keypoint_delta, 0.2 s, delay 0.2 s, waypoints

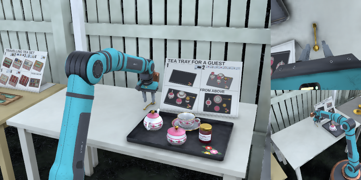R 55 681 1573, 9 98 19, -91 0 42, 40. Camera 720, -1 36 93, 100 4 0

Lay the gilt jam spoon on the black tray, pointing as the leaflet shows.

R500523500500501500500501500
